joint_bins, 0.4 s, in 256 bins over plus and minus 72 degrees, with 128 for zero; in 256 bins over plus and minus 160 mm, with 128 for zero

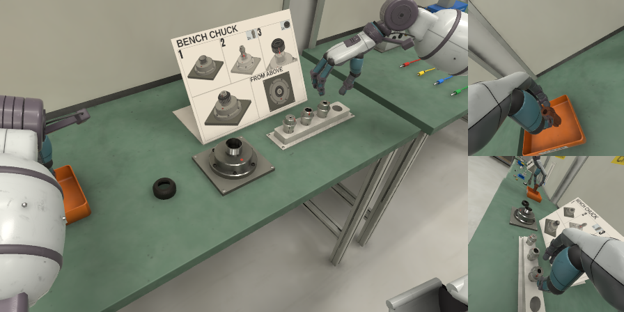R joints 119 43 -66 95 102 -71 -22, 787 -91 125, 2 7 -100, 31 95 7, 45, tips 21 25 153, 30 91 155, 6 91 154. L joints 142 87 -93 94 73 -67 29, 718 692 139, 7 2 -100, -94 -34 -7, 20, tips 22 -38 153, 29 -79 154, 6 -77 154. Torso joints 283. Camera 111 528 669, 66 -30 -69, -39 -92 3

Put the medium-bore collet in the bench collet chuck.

127 127 128 128 127 129 128 97 128 128 128 128 128 128 128 128 128 127 128 128 128 128 129 128 11 128 128 128 128 129 127 128 128 128 128
